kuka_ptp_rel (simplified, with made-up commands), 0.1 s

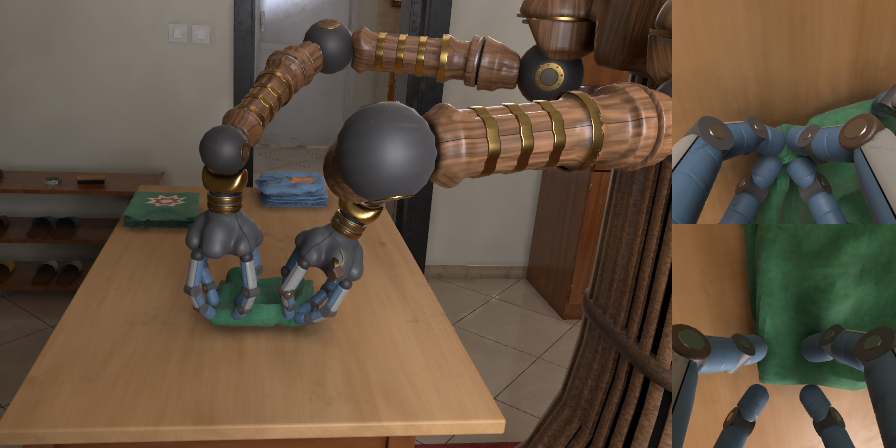R joints 23 95 -111 90 95 -69 -66, 710 -48 42, 0 0 -100, -66 75 0, 47, tips 0 -33 179, 33 0 179, 0 33 179, -33 0 179. L joints 20 89 -113 122 49 -77 -26, 583 -44 29, 44 -6 -90, 68 67 29, 11, tips 0 16 176, 13 1 174, 1 -14 175, -13 1 174. Torso joints 247. Base. Camera 655 1064 584, -12 -94 -33, -99 10 5

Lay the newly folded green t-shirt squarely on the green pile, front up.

R: PTP_REL {A1 0.02, A2 -0.32, A3 -0.15, A4 -0.08, A5 -0.32, A6 0.15, A7 0.02}
R: GRIP(47.6)
L: GRIP(0.0)
